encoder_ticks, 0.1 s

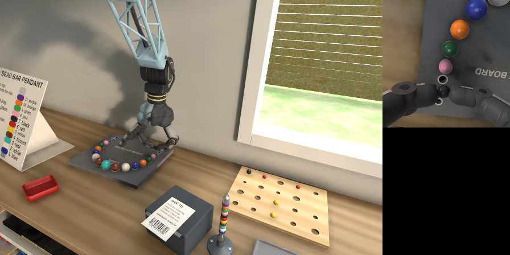R joints -1 60 13 78 -12 44 -85, 840 148 45, -2 6 -100, -21 98 6, 11, tips 0 -21 158, 30 114 166, 0 13 160, -30 111 167. Torso joints 634. Camera 277 -290 480, 79 42 -44, 48 -88 3
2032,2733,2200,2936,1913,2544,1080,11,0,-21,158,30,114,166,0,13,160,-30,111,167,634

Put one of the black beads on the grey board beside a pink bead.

2030,2748,2198,2932,1910,2532,1081,0,0,-19,157,30,114,166,0,10,159,-30,111,167,634
